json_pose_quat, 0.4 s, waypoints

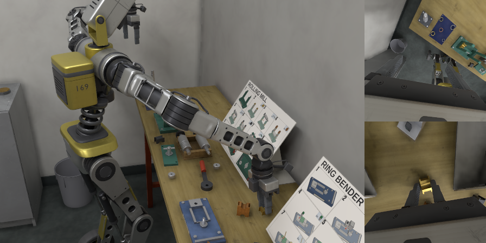R 303 -660 18, 5 -19 -98, -25 -95 17, 29. L 339 342 342, 0 0 -100, 0 -100 0, 110. Base. Camera -437 -1276 815, 49 74 -46, 83 -55 1
{"right": {"position": [0.303, -0.660, 0.018], "rotation": [0.090, 0.988, -0.122, 0.039], "gripper": 0.029}, "left": {"position": [0.339, 0.342, 0.342], "rotation": [0.001, 1.000, 0.000, 0.000], "gripper": 0.110}, "base": [0.000, 0.000, 0.000]}

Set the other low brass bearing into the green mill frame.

{"right": {"position": [0.303, -0.661, 0.015], "rotation": [0.008, 0.991, -0.127, 0.050]}}
